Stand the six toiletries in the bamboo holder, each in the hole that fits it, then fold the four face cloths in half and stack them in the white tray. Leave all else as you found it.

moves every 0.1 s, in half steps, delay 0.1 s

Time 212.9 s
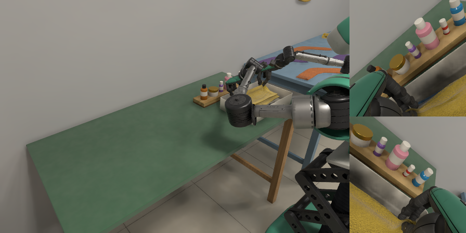C532 R613652571500600500440500580000t514546622i526557627m505561624r490543556l478542551e713619548 L568651542500600500560500420000t515464624i524451625m506450625r490457556l478458551e550615443

hold
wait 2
Rt505523487i495482492m501488494r500500501 Lt504468485i495515493m499514491r500500501l500500501
R501502503t503505497i497495497m501497498r500500503l500500502 L498500499t501485494i499498500m500500497r500500503
Rt501483502i498510499m501507501r500499505l501497505 Lt500507500i501485501m501483500r500502508l501501504
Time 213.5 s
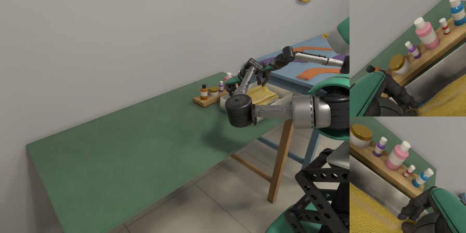C532 R613652571500600500440500580000t514546622i526557626m505561624r490543556l478542551e713619548 L568652542500600501560500420000t515464624i524450626m506450625r490457556l478458551e551615443

Rt500475503i497515500m500511501r500498505l501497507 Lt500515500i501481500m501479500r500501506l501502505
Rt500474502i498514499m500512501r500499504l501498506 Lt499519500i500480498m500479500
Rt500485501i499508500m500507501 L500500500t499513500i499488498m500489500r500500502
Rt500496500m500502500r500500502 Lt500504500i500496499m500497500r500500502l500500502
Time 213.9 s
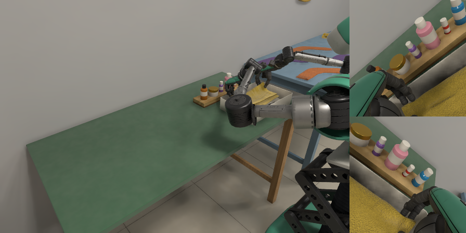C532 R613652572500600500440500580031t515525625i524570626m506571625r490541562l479539557e713619548 L567652542500600500560500420029t515475624i524432626m507430625r490459563l479460556e551615443

Ri500499500m500499500r500500502l500500501
R500498500r500500502 Li500501501r500500502l500500502
R500496500 L500496500r500501501
R500494500r500499501 L500494500r500501501
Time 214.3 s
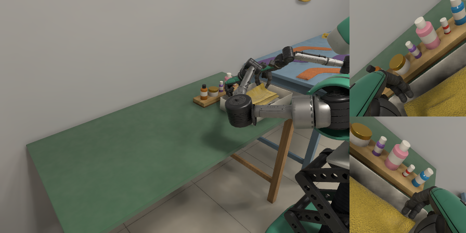C532 R613652572500600500440500580037t515521625i524572626m506573625r490542564l478539559e713619548 L567652542500600500560500420037t515479624i524427625m507427625r490459565l478460558e551615443

R498492499r500499501 L500492500l500501501
R498492499 L500492500
R500492500r500499501 L500492500
R502492501 L500492500l501500500
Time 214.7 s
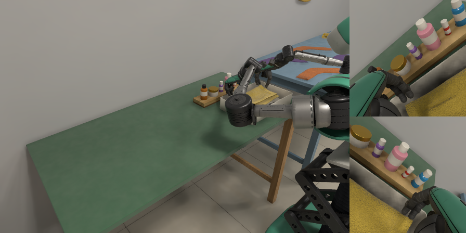C532 R613651571500600500440500580036t515521625i524572626m506572625r490541565l478539559e712619548 L567651543500600500560500420036t515479624i523428626m507427625r490460566l478461559e551615443

R500490500 L500490500
R500492500 L500492500
hold
R500498500 L500498500
